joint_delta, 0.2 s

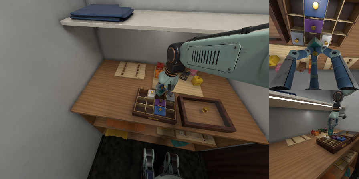R joints -17 -2 108 -8 52 -41, 427 111 150, 19 1 -98, 46 88 10, 8, tips 0 -10 145, 11 7 146, -11 6 145. Torso joints 117. Base. Camera 66 222 560, 62 10 -78, 16 -99 0

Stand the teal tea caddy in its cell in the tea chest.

R480507491507531419492t500509495i487494494m513493493 B500500500
